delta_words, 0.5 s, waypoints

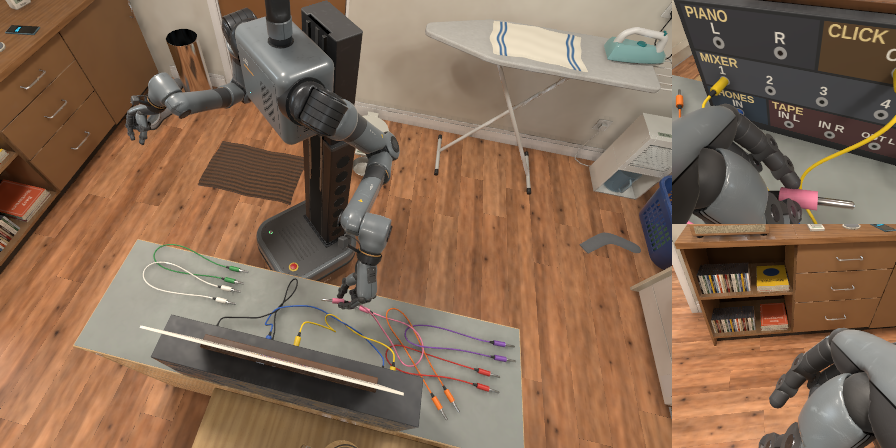R -621 907 880, -22 83 -51, -79 16 60, 11, tips 17 27 124, 25 65 125, 6 44 75, -13 40 67. L 62 938 339, -54 83 -11, -40 -14 91, 0, tips 15 -36 123, 25 -59 125, 6 -45 64, -14 -43 57. Base. Camera 1076, 4 85 52, 100 -5 0

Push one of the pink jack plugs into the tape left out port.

R right 0 close 1t500500500i500500500m500500499r500500500 L left 49 down 37 away 1 ccw 22t503492498i499508497m500500500r500500500 B500500500
